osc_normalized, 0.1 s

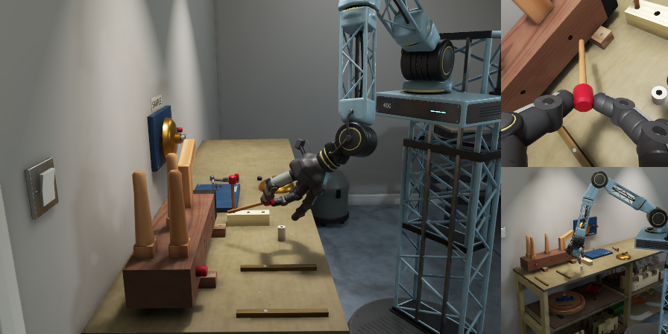R 718 70 1019, 47 -62 -63, -87 -20 -45, 17, tips 0 -22 175, 30 95 176, 0 18 177, -30 95 177. Camera 1332 1042 1411, -47 -84 -25, -87 50 -2

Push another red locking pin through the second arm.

[0.035, 0.071, -0.055, -0.126, 0.034, 0.113, 0.97, 0.000, 0.000, 0.000, 0.000, 0.000, 0.000, 0.000, 0.000, 0.000, 0.000, 0.000, 0.000]
